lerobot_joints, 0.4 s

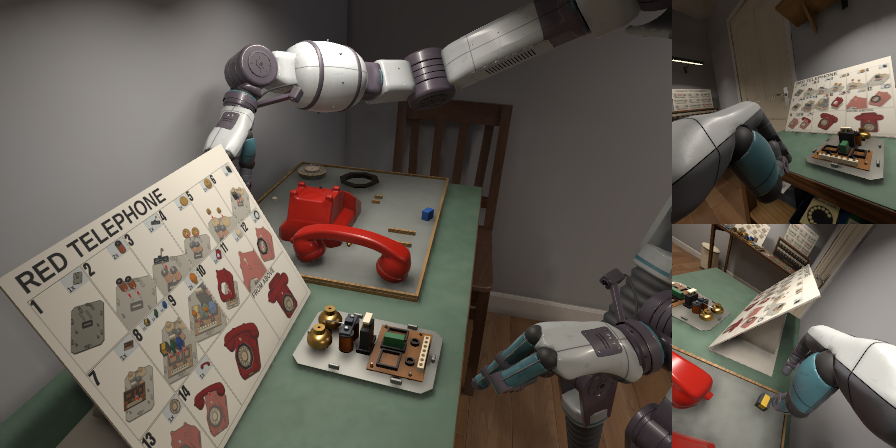R joints 61 43 -34 76 78 -67 -37, 814 -340 132, 3 4 -100, 67 74 5, 21, tips 21 29 154, 22 87 155, 9 54 93. L joints -2 14 -8 121 -4 -24 42, 579 148 45, 61 -37 -70, -79 -24 -56, 0, tips 29 -54 100, 26 -59 153, 8 -54 93. Torso joints 523. Base. Camera 924 523 503, -31 -84 -44, -94 34 1
{"right_j1.pos": 60.9, "right_j2.pos": 43.5, "right_j3.pos": -34.4, "right_j4.pos": 76.1, "right_j5.pos": 77.9, "right_j6.pos": -66.8, "right_j7.pos": -37.0, "right_grip.pos": 18, "right_thumb_x.pos": 20.8, "right_thumb_y.pos": 29.2, "right_thumb_z.pos": 153.7, "right_index_x.pos": 22.2, "right_index_y.pos": 87.2, "right_index_z.pos": 155.0, "right_middle_x.pos": 8.9, "right_middle_y.pos": 54.0, "right_middle_z.pos": 92.8, "left_j1.pos": -2.1, "left_j2.pos": 14.4, "left_j3.pos": -8.4, "left_j4.pos": 121.4, "left_j5.pos": -4.4, "left_j6.pos": -23.6, "left_j7.pos": 42.1, "left_grip.pos": 0, "left_thumb_x.pos": 29.5, "left_thumb_y.pos": -53.5, "left_thumb_z.pos": 100.1, "left_index_x.pos": 26.0, "left_index_y.pos": -59.0, "left_index_z.pos": 153.3, "left_middle_x.pos": 8.4, "left_middle_y.pos": -54.0, "left_middle_z.pos": 93.3, "t1.pos": 522.8, "forward.pos": 0.0, "left.pos": 0.0, "turn_left.pos": 0.0}

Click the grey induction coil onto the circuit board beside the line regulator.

{"right_j1.pos": 60.7, "right_j2.pos": 43.0, "right_j3.pos": -34.6, "right_j4.pos": 75.3, "right_j5.pos": 77.2, "right_j6.pos": -66.0, "right_j7.pos": -37.6, "right_grip.pos": 17, "right_thumb_x.pos": 21.0, "right_thumb_y.pos": 29.0, "right_thumb_z.pos": 153.8, "right_index_x.pos": 22.2, "right_index_y.pos": 87.0, "right_index_z.pos": 155.0, "right_middle_x.pos": 8.9, "right_middle_y.pos": 53.8, "right_middle_z.pos": 92.2, "left_j1.pos": -2.1, "left_j2.pos": 14.5, "left_j3.pos": -8.5, "left_j4.pos": 121.3, "left_j5.pos": -4.3, "left_j6.pos": -23.5, "left_j7.pos": 42.1, "left_grip.pos": 0, "left_thumb_x.pos": 29.6, "left_thumb_y.pos": -55.1, "left_thumb_z.pos": 100.1, "left_index_x.pos": 25.5, "left_index_y.pos": -59.8, "left_index_z.pos": 153.6, "left_middle_x.pos": 8.3, "left_middle_y.pos": -54.0, "left_middle_z.pos": 93.2, "t1.pos": 522.9, "forward.pos": -0.1, "left.pos": 0.2, "turn_left.pos": 0.0}
